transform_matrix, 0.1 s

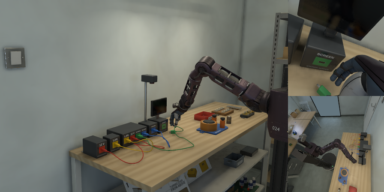R 193 -639 58, 17 2 -99, -27 -96 -6, 26, tips 13 20 105, 20 59 105, 5 58 105, -8 34 56, -18 33 50. Base. Camera 1342 608 574, -58 -79 -20, -81 59 1
matrix: 0.949 -0.267 0.170 0.193 -0.274 -0.962 0.018 -0.639 0.158 -0.064 -0.985 0.058; gripper: 0.026; thumb: 0.013 0.020 0.105; index: 0.020 0.059 0.105; middle: 0.005 0.058 0.105; ring: -0.008 0.034 0.056; little: -0.018 0.033 0.050
base: 0.000 0.000 0.000

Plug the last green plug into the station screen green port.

matrix: 0.894 -0.337 0.294 0.191 -0.361 -0.932 0.030 -0.640 0.264 -0.133 -0.955 0.052
